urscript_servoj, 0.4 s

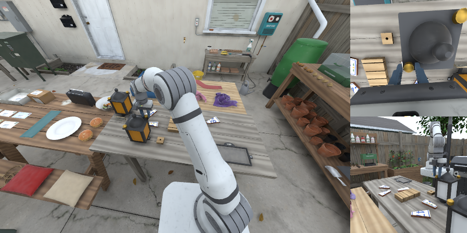R joints -39 39 83 0 58 42, 538 389 200, 0 0 -100, 4 100 0, 31. Torso joints 577. Base. Camera 4 155 760, 69 5 -72, 7 -100 0
servoj([-0.6836, 0.6797, 1.4419, -0.0016, 1.0174, 0.7270])
rq_move(183)
set_torso([0.577])
set_base([0.000, 0.000, 0.0000])

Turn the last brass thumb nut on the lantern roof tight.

servoj([-0.6862, 0.6798, 1.4425, -0.0066, 1.0182, -0.1773])
